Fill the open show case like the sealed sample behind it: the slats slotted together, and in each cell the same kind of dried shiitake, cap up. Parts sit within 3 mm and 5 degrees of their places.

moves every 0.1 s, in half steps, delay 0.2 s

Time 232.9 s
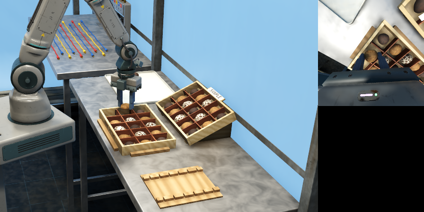C523 R477690695500600500590501457039e430560675

hold
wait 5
R500502500
R500506500
R499510501
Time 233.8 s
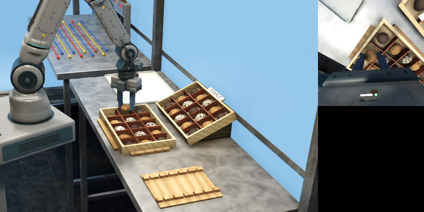C523 R477691695500600500590500457039e430560675

R499512501
R500512500
R501510499
R500510500
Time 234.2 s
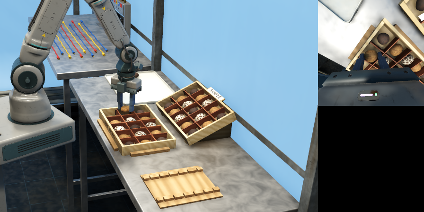C523 R477692695500600500590500457039e432561676

R500510500
R500512500
R500512500
R499510499
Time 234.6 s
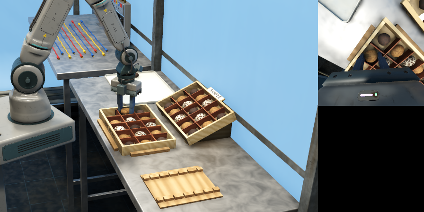C523 R477695695500600500590500457039e434562676

R499510499
R499510499
R500512500
R500508500
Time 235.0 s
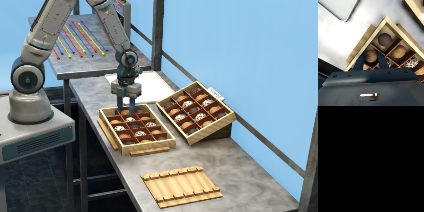C523 R477697695500600500590500457039e436563677

R500504500
hold
hold
R500500500500498500504
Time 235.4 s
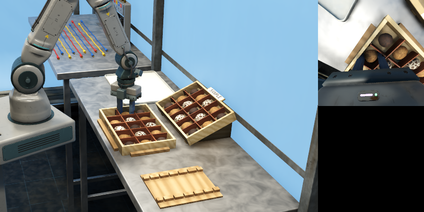C523 R477699695500600500590500457039e437563677

hold
R500500500500500500500
hold
hold
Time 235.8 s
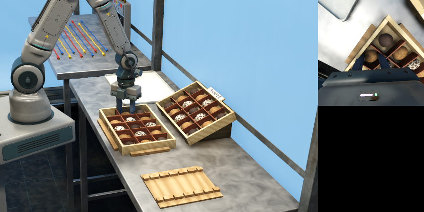C523 R477699695500600500591500458043e437563677

hold
R500492500
R500484500
R500484500
R500488500
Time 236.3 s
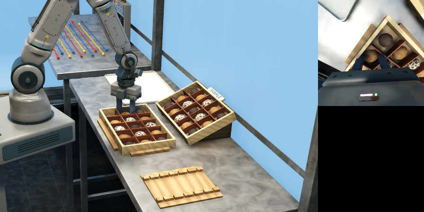C523 R477698695500600500591500458043e437563677

hold
hold
hold
R500500500500500500497
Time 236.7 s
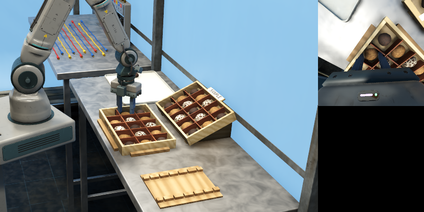C523 R477696695500600500591500458043e434562676

hold
hold
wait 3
R500488500
R500476500
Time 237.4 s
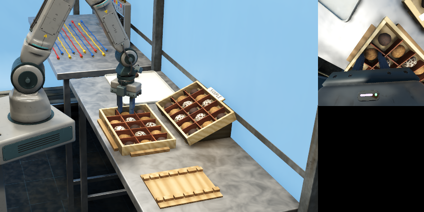C523 R477696695500600500591500458040e434562676

R500462500
R500456506
R500456533500498500500
R502462566500496500500
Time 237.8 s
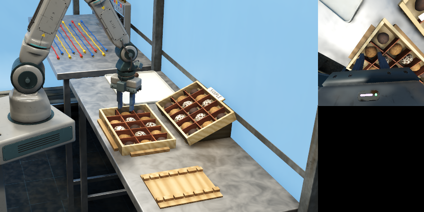C523 R477690695500600500591500458040e431560675

R503478596500494500500
R503494610500492500503
R504504616500490500500
R502506617500490500500
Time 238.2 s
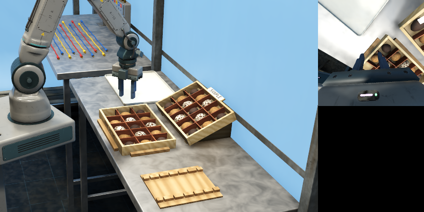C523 R477684710500600500592500461040e427559678

R502504617500492500500
R501504616501492501500
R501504616501490501500
R504506616501490499500
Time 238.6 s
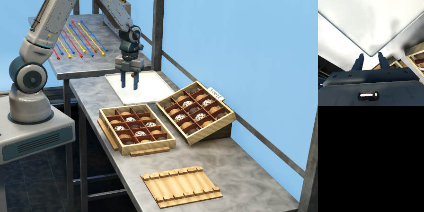C523 R478684734500600499594500467043e432563689

R504504616501490499500
R502504615500490500500
R502504615500492500500
R504506616501492499500
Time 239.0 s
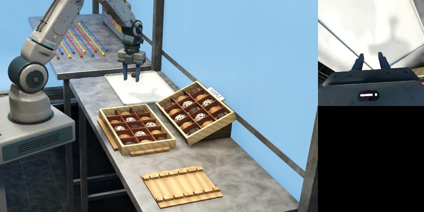C523 R478685759500600500597500474043e437571702

R504504616503490500500
R502504615501490501500
R502506612500490500500
R503510607501492499500
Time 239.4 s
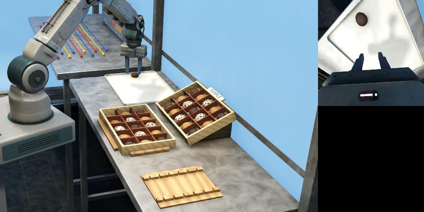C523 R479686783500600500598500480043e441582716

R502514588
R502518564
R502514534
hold
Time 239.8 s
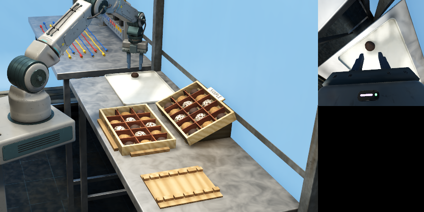C523 R479689804500600500599500485043e443596729

hold
hold
hold
hold
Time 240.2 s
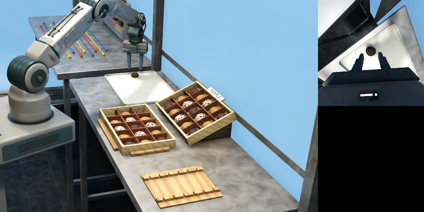C523 R479690806500600500599500485043e443601732

hold
R500514500
R500530500
R500540500
R500538500
R500528500
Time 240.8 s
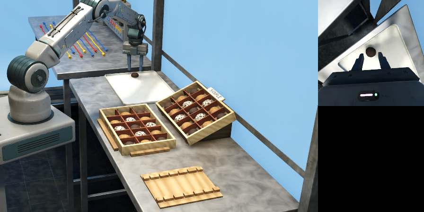C523 R479693806500600500599500485043e443602733

R500516500
R500506500
hold
hold
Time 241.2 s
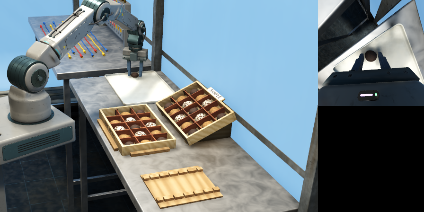C523 R480699806500600500599500485043e444605734

R500498500500498500497
R500498500500498500496
R500500500500500500497
hold
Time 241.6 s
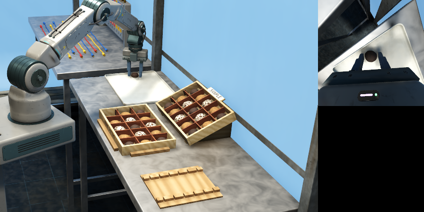C523 R479700806500600500599500485040e444605734

R500500500500500500497
hold
hold
hold
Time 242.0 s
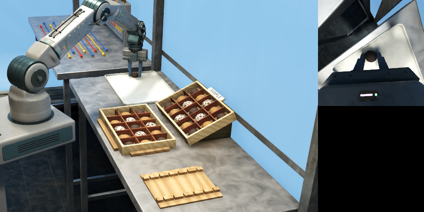C523 R479700806500600500599500485035e444605734

R500486500
R500470500500500500497
R499454499500500500496
R498448493500500500509
R497450468500502500497
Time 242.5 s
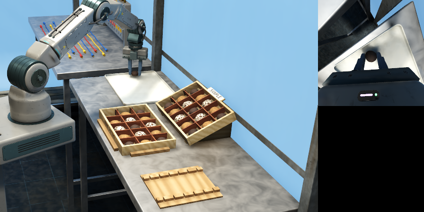C523 R479697806500600500599500485034e443603734

R492458437500504500496
R488474409500506500509
R486490396499506501497
R485500390499506501500
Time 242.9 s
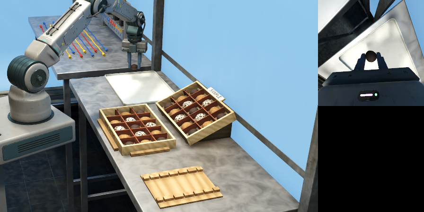C523 R479687800500600500599500484033e442593727

R484502389500508500509
R484500389500508500500
R484500389499508501509
R485502390499508501500
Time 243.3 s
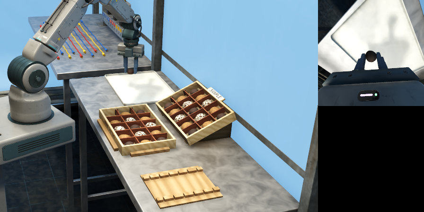C523 R475686777500600501598500479033e438578713

R485502390499508501500
R484500389499508501500
R484500389499508499500
R485500390499506499500
